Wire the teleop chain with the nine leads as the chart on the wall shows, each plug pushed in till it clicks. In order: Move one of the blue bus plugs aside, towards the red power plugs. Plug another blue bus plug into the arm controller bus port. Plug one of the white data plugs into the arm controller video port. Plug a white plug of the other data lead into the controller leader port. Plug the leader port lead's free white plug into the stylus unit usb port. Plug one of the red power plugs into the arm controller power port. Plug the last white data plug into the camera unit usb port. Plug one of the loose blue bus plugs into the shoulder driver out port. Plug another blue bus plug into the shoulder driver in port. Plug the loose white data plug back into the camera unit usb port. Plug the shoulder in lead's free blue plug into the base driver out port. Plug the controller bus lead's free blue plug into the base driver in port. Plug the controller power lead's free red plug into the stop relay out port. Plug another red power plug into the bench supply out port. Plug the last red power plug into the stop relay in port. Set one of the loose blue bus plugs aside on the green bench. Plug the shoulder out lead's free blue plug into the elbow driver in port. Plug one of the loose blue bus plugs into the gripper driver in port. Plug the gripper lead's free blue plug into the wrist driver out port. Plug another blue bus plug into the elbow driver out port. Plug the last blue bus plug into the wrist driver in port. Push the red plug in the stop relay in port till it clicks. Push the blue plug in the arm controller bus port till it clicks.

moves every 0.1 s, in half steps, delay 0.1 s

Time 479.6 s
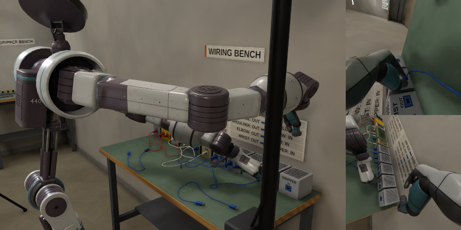C516 R619609563520598500503500600014t524534633i526583636m509555593e522557471 L597673592558571541440503580000t522456653i524427655m509444579e453601640

L511504509
L511504505i495526488
L511502502
L513500505500500500500t511477491i495524489
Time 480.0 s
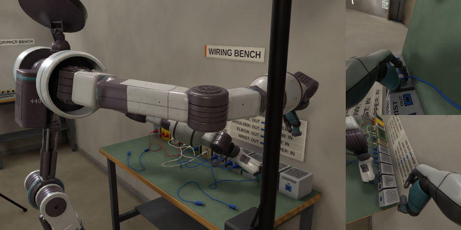C516 R619610564520598500503500600014t524534633i526583636m509555593e522557471 L597673593557571541440503580000t516453651i529429655m509444579e454601639

L516500513t509475491
L516502516
L516506513
L518508512
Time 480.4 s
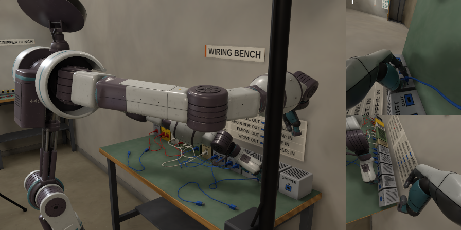C516 R619609563520598500503500600014t524534633i526583636m509555593e522557471 L598672594557571541440503580000t516456652i533433654m509444579e454600639

L519508511
L519508514
hold
L518508517
